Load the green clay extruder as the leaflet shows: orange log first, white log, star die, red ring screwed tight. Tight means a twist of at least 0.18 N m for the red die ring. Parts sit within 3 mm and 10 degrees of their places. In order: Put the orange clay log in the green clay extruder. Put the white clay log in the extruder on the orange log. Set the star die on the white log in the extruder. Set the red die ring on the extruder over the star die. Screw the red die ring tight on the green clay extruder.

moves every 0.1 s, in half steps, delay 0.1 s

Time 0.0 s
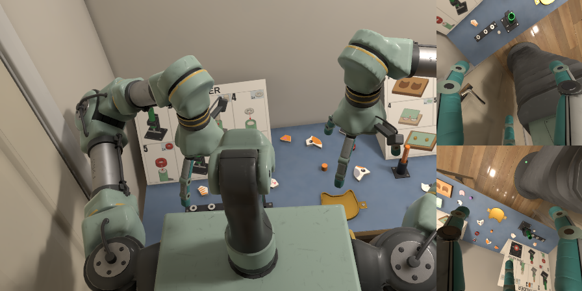C547 R545669396500600500400500502142t500418647i571541647m429541647e612624382 L470668391500600500600500498142t500582647i571459647m429459647e415644415

R497498497 L497498497
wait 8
L501498496t500499500i499501500m501501500
L514498497t500491500i492505500m508505500
L530498495t500488500i490506500m510506500e523492505
L548498497t500489500i490506500m510506500e541484507
L558498495t500492500i490505500m510505500e550480507
L555498495t500494500i490505500m510505500e545480505
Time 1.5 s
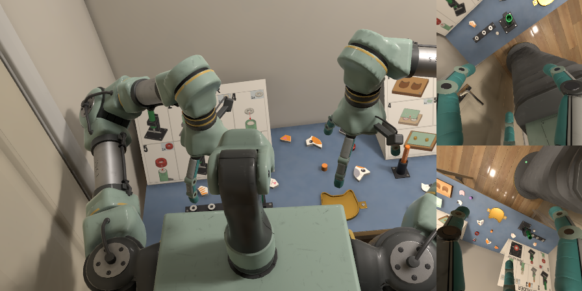C547 R545669396500600500400500502142t500418647i571541647m429541647e612624382 L475669391500600500600500498123t500569647i560466647m440466647e421642417

L544498495t500495500i490505500m510505500
L524498496t500495500i491506500m509506500
Lt500493500i490506500m510506500
Lt500492500i490506500m510506500
L497498497t500491499i490506498m510506498
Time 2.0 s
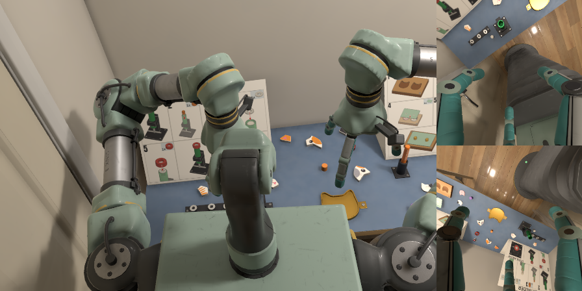C547 R546669396500600500400500502142t500418647i571541647m429541647e612624382 L482669391500600500600500498094t500560647i545474647m455474647e426640417

Lt500491500i490506494m510506494
Lt500492500i490506490m510506490
Lt500492500i489506488m511506488
Lt500489494i492505491m508505491
L496496496t500488491i497502495m503502495
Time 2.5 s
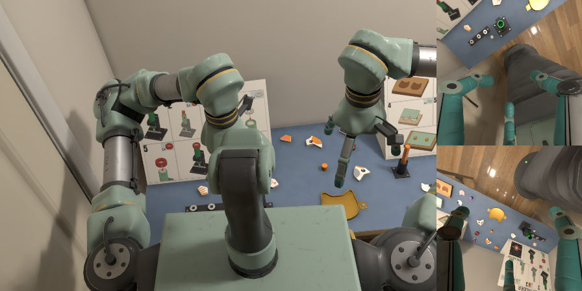C547 R545669396500600500400500502142t500418647i571541647m429541647e612624382 L482669391500600500600500498059t500547647i529483636m471483636e426640417

Lt500488488i498501498m502501498
Lt500488493i496502499m504502499
Lt500488498i487507494m513507494
Lt500502501i500500501m500500501
Lt500502497i503498501m497498501
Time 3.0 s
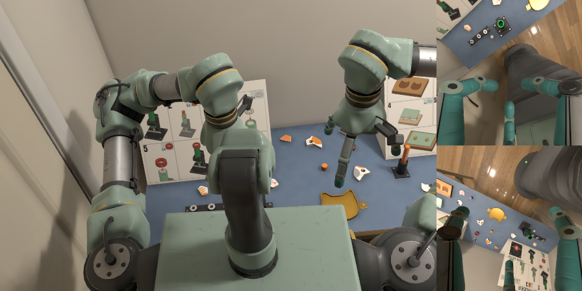C547 R545669396500600500400500502142t500418647i571541647m429541647e612624382 L482668391500600500600500498033t500527636i520488630m480488630e426640417

Lt500502497
B500497503
B499490511
B498479524
B497467537
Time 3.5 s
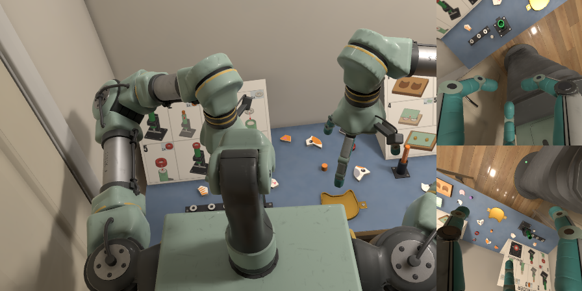C547 R545669397500600500400500501142t500418647i571541647m429541647e614624385 L482668390500600500600500500043t500530633i525485632m475485632e427640415

L511496494 B497456548
B497447557
B497442564
B497439568
R497498500 B498438569
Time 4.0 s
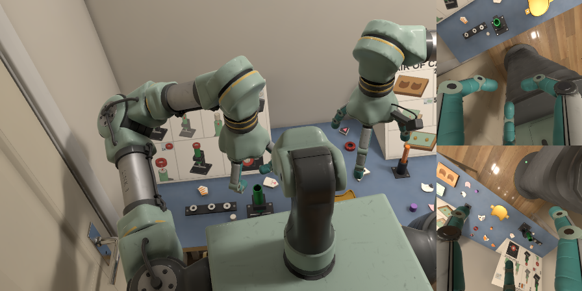C547 R555669404500600500402500482142t500418647i571541647m429541647e624624407 L494668386500600500598500518043t500530633i525485632m475485632e435640399

B498439567
B498444562
B497451555
B497459545
B497469534
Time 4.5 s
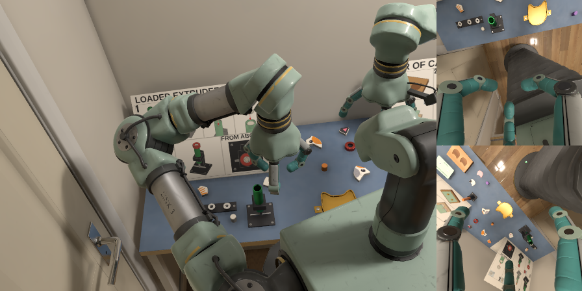C547 R562669415500600500407499463142t500418647i571541647m429541647e628624428 L506668385500600500593500538043t500530633i525485632m475485632e444640387

B499481521
hold
hold
hold
hold
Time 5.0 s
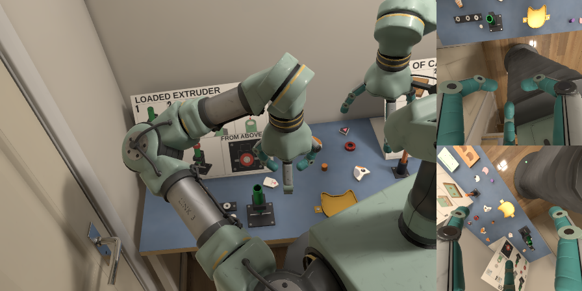C547 R563669418500600500410500456142t500418647i571541647m429541647e629624437 L509668384500600500590500544043t500530633i525485632m475485632e447640382

hold
hold
L504498499
hold
hold
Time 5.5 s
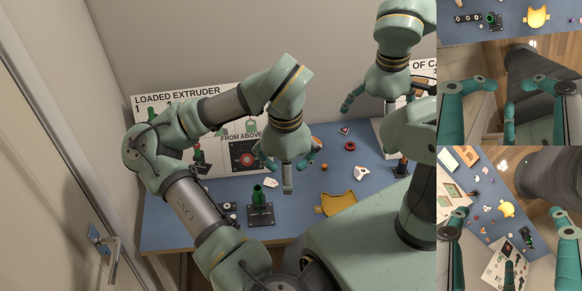C547 R564669418500600500410500456142t500418647i571541647m429541647e630624436 L510668384500600500590500544043t500530633i525485632m475485632e448640383

hold
hold
hold
R497516509t500502500i499499500m501499500 L492514506
R492540523t500510500i492495500m508495500 L478532517500498500500e463512475
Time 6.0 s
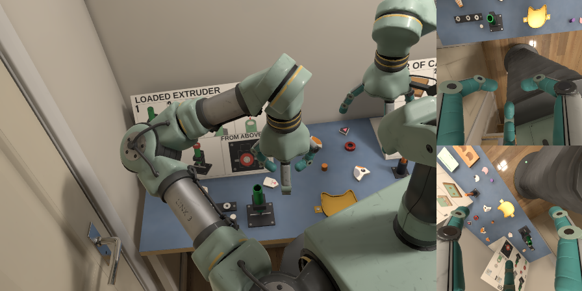C547 R564669418500600500410500456142t500418647i571541647m429541647e630624436 L510668384500600500590500544043t500530633i525485632m475485632e448640382

R483574545t500512500i490494500m510494500 L455562534500494500500e442518457
R477600561t500511500i491495500m509495500 L440584547500490500500
R472618574t500507499i491495499m509495499 L428600556501488499500
R471628578t500506500i491495500m509495500 L424610560501486499500
R474632581t500505500i491495500m509495500 L423612562501486499500
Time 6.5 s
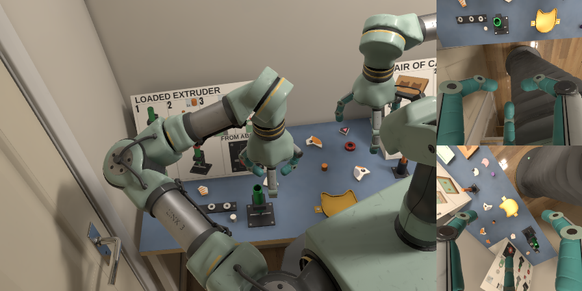C547 R560687429500600499410500456117t500433647i557533647m443533647e628637440 L500683393500600499588500548043t500530633i525485632m475485632e436649373

R474632581t500506500i490494500m510494500 L423612562501484501500
R474632581t500507500i490494500m510494500 L417608559501484501500
R474630581t500508500i490494500m510494500 L410602557501484501500e468566455
R472630582t500508500i490494500m510494500 L399596555503486500500
R471630581t500508500i490494500m510494500 L390590549503486500500
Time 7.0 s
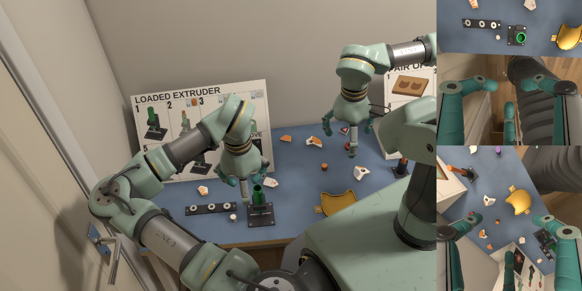C547 R554715447500600499410500456088t500443647i543525647m457525647e623652443 L483706406500600499582500558043t500530633i525485632m475485632e428662363

R471632581t500508500i489494500m511494500 L380580545503486500500
R472632579t500508500i489494500m511494500 L373570538501484501500
R477626570t500511500i495497500m505497500 L367562532501484501500
R481616557t500512500i495497500m505497500 L366554528501486501500
R488594535t500512500 L372546525501486501500
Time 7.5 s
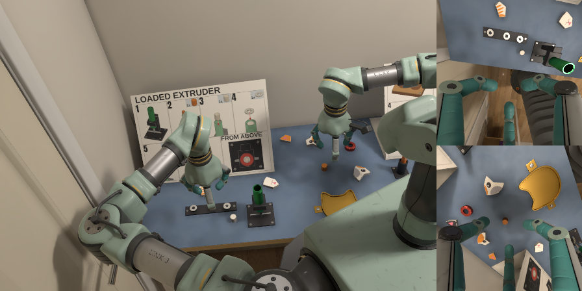C547 R549742463500600499410500456059t500457647i530517647m470517647e614668444 L457723416500600500575500566043t500530633i525485632m475485632e422669353

R493568516t500503499i494496498m506496498 L384538521501488501500
R497538503t500513496i481489492m519489492 L410530515501490501500
R500516500t500504499i496498499m504498499 L435520509
Rt500514497i487493495m513493495 L465510505
Rt500497502i510506504m490506504
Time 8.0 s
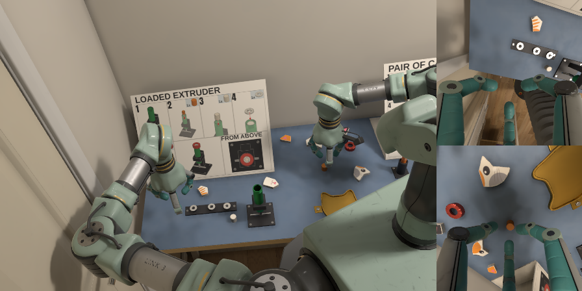C547 R547754467500600500410500456031t500471645i518510643m482510643e611673443 L436730420500600500570500572043t500530633i525485632m475485632e421670350

hold
hold
hold
hold
hold
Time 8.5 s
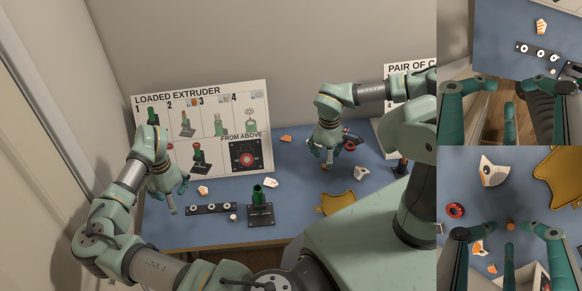C547 R547754467500600500410500456046t500468646i527515647m473515647e611673443 L435731420500600500570500572043t500530633i525485632m475485632e421670350

hold
hold
R501496496
R501494496 L503496500
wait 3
R500504497t500504500i496498500m504498500e489500503
R497514497t500505500
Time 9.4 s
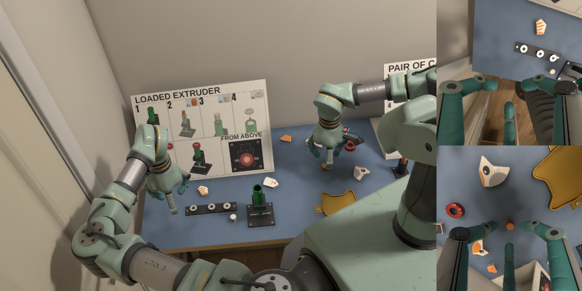C547 R547754467500600500410500456045t500469646i526515647m474515647e611673444 L435731420500600500570500572043t500530633i525485632m475485632e421670351

R496522499i496498500m504498500
R496528499t500505500i496497500m504497500
R496528499t500504500i496497500m504497500
R499528499t500504500i496497500m504497500
R500524497t500505500i495498500m505498500
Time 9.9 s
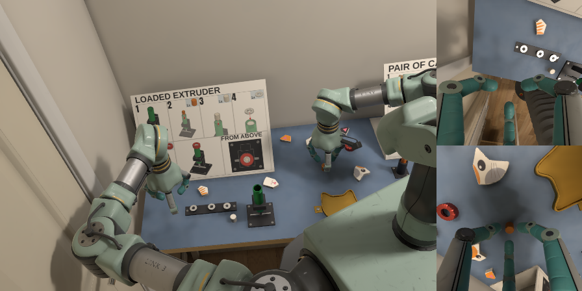C547 R546759467500600500410500456032t500476646i521511647m479511647e609675443 L435731420500600500570500572043t500530633i525485632m475485632e421670351

R501518499i495498500m505498500
R500510497t500505500i495498500m505498500
Rt500505500i496497500m505497500
R500500497i496497500m504497500
Rt500505500i495497500m505497500
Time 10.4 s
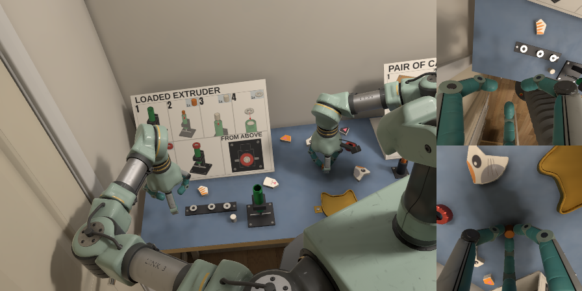C547 R546763467500600500410500456017t500483647i514508647m486508647e608678443 L435731420500600500570500572043t500530633i525485632m475485632e421670351

Rt500501500i499500499m501499499
Rt500503498i495497497m505497497
Rt500506496i491495494m509495494
Rt500509496i488493494m512494494
Ri489494494m511494494
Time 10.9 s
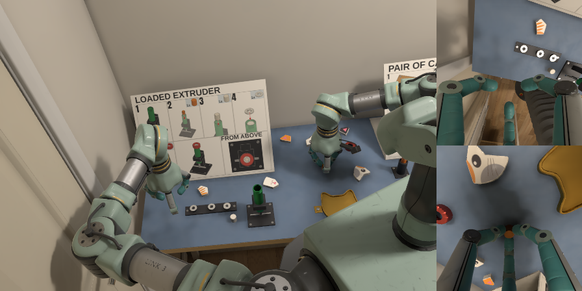C547 R546763467500600500410500456014t500485646i513507646m488507646e608678443 L435731420500600500570500572043t500530633i525485632m475485632e421670351

Rt500508497
hold
hold
R500476497
R496452493
R473424476
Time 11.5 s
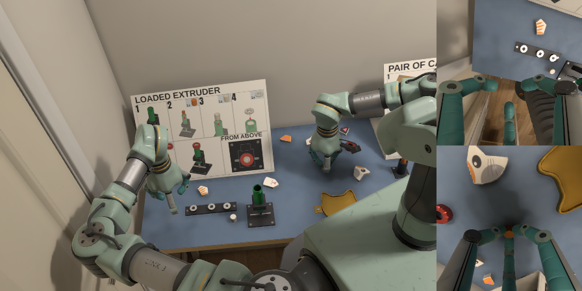C547 R546760467500600500410500456013t500485646i513507646m488507646e608676443 L435731420500600500570500572043t500530633i525485632m475485632e421670351

R450412457
R423410436
R406414424
R397420416
R395422413
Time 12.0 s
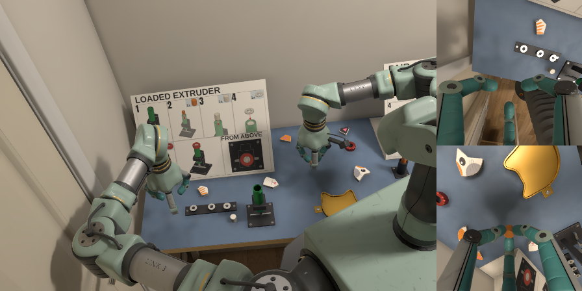C547 R533745456500600500410500456013t500485646i513507646m488507646e603669445 L435731420500600500570500572043t500530633i525485632m475485632e421670351

R395422413
R396422415
R397422413
R399424415
R406426422
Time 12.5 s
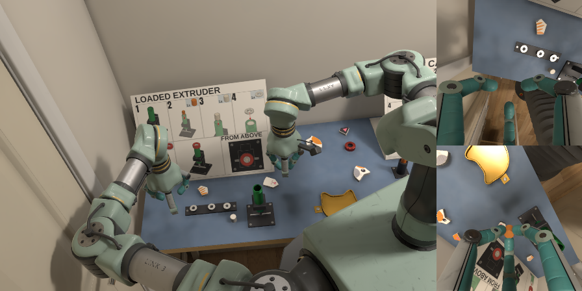C547 R509727437500600500410500456013t500485646i513507646m488507646e579661445 L435731420500600500570500572043t500530633i525485632m475485632e421670351

R416436429
R434448444
R453462459
R477478478
hold
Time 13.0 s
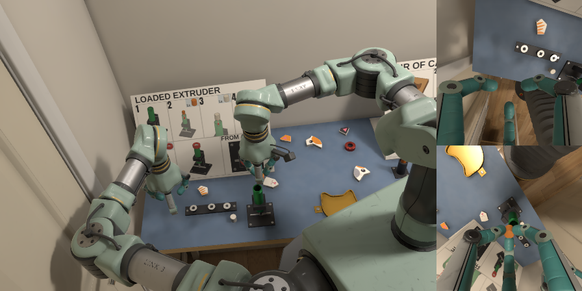C547 R495717426500600500410500456013t500485646i513507646m488507646e564655441 L435731420500600500570500572043t500530633i525485632m475485632e421670351

R500496497
hold
hold
hold
hold
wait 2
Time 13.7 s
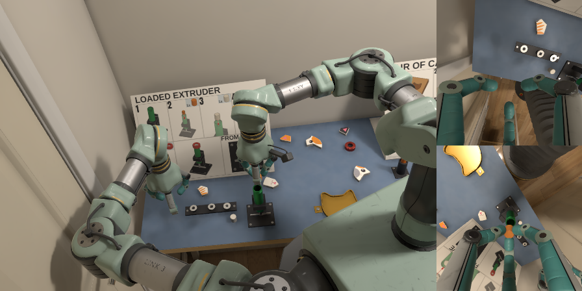C547 R494717426500600500410500456013t500485646i513507646m488507646e564655440 L435731420500600500570500572043t500530633i525485632m475485632e421670351

hold
R506498500
hold
R506498500
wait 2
R499514499
R496530499
R494544497t500508496i490494495m510495495
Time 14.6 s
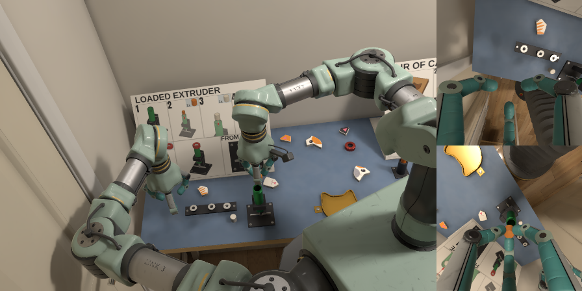C547 R495718426500600500410500456013t500485646i513507646m488507646e564655441 L435731420500600500570500572043t500530633i525485632m475485632e421670351

R497544497
R499536499
R501526499
R503514500
R504506499
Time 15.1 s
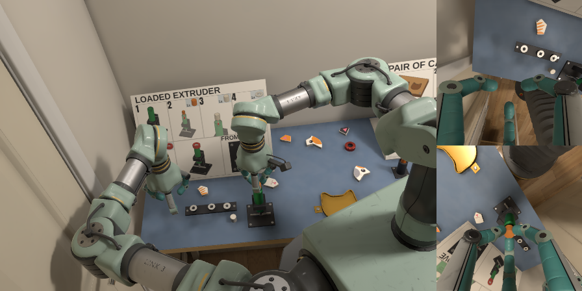C547 R493726426500600500410500456013t500485646i513507646m488507646e562661440 L435731420500600500570500572043t500530633i525485632m475485632e421670351

hold
hold
hold
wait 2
R504498499500498500500t500504498i495497497m505497497 L520506500499498499500
R504498499500496500500t500499500i499500500m501500500 L541518504499496499500
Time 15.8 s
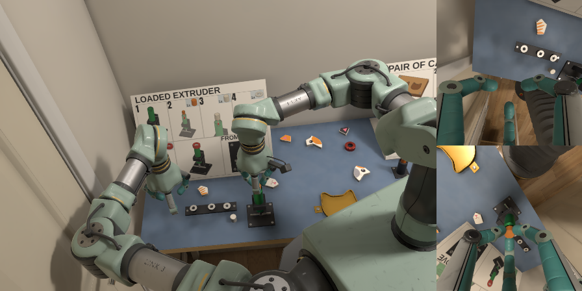C547 R493727426500600500410500456014t500485646i513507646m488508646e562662440 L435731420500600500570500572043t500530633i525485632m475485632e421670351

R504498499500498500500t500498500i501501500m499501500 L571536508496494496500
R503496500500502500500t500497500i502501500m498501500 L593550513494492494500e540546545
Rt500497500i503502500m497502500 L612560515490488493500e553558552
R503494500t500492500i507504500m492504500 L620566517489486492500
R506478500t500485500i514508500m486508500 L626568517489484492500
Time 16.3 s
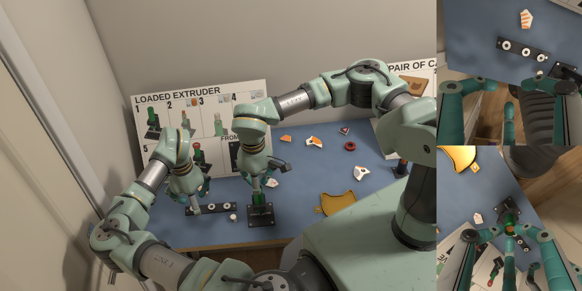C547 R493727426500600500410500456020t500482646i516509647m485509646e563661440 L451740422504600496566501575043t500530633i525485632m475485632e426676356

R513464504500498500500m487507500 L622568516489486492500
R538468527500490500500 L605572513489486492500
R567486549500478500500 L582572511491488492500
R593512571500460500500t500499501 L551566505494490494500
R607530580500444500500 L528552503496494496500
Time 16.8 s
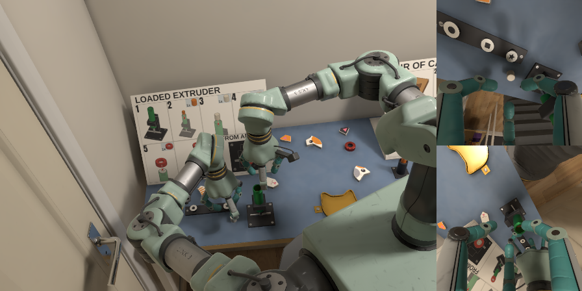C547 R500723431500600500413500450050t500467646i529517647m471517647e567658442 L472755426511599488558503582043t500530633i525485632m475485632e439688367

R611540584500432500500 L508530500
R611544584500424500500
R610544582500422500500
R610542582500420500500
R610542582500420500500
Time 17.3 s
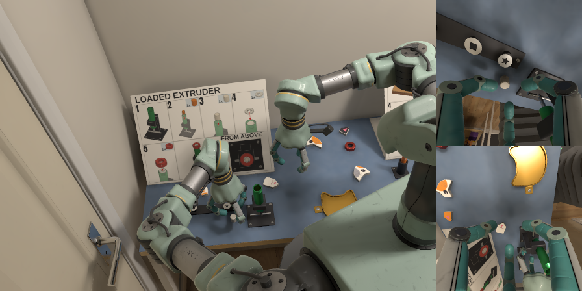C547 R525733451500600500453500412051t500467647i529517647m471517647e593658447 L474761426512598487556504583043t500530633i525485632m475485632e443693368

R610542582501420501500
R610544582501420501500
R610544582501420501500
R608542584500418500500
R608542584501418499500
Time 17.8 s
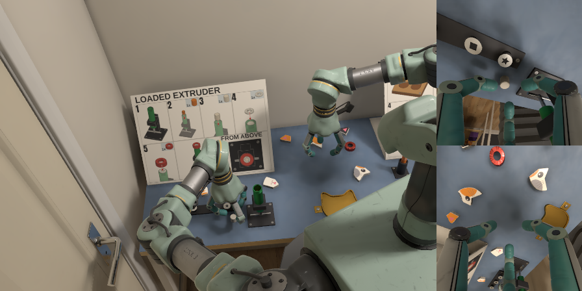C547 R547742469499600500509500400051t500467647i529517647m471517647e610660446 L475761426512598487556504582043t500530633i525485632m475485632e443693368

R610542582501418499500
R607544580503420500500
R593550568501426501500
R571556553501434501500
R544556532500450500500
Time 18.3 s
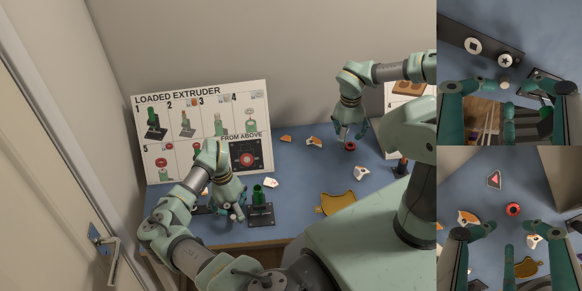C547 R568753485499600500560500420051t500467647i529517647m471517647e618664444 L475761426512598487556504583043t500530633i525485632m475485632e443693368

R521546515501466499500 L500498497
R506528503501480499500
R500512497
hold
hold
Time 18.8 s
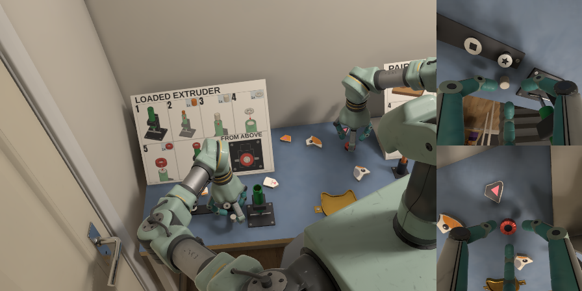C547 R571760487500600500572500431051t500467647i529517647m471517647e617668444 L475761426512598487556504583043t500530633i525485632m475485632e443693368

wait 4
R499496496
R496496496 L499498496
R494494494
L497498497
hold
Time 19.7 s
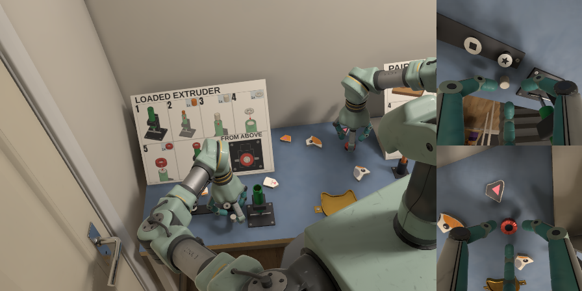C547 R570760487500600500572500431051t500467647i529517647m471517647e616668444 L475761426512598487556504582043t500530633i525485632m475485632e443693368

hold
hold
R500510497t500505500i496498500m504498500 L497500494t500494499i497502500m503502500
R499520499t500506500i496497500 L494504494i496502500m504502500
R499530499t500506500i496497500m504497500 L490510493t500494500i496502500m504502500
R497526497t500506500i496497500m504497500 L490514496i496502500m504502500
